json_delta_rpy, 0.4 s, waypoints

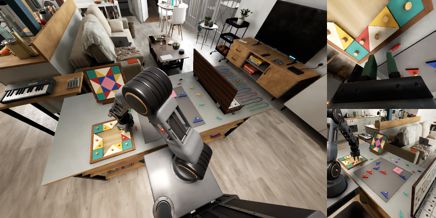R 384 248 94, 0 1 -100, 85 -52 -1, 26. Base. Camera 9 142 736, 55 -20 -81, -34 -94 0

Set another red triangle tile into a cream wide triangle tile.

{"arm": {"position": {"x": 17.5, "y": -162.2, "z": -14.4}, "rotation": {"roll": -0.6, "pitch": -0.3, "yaw": -10.4}}}
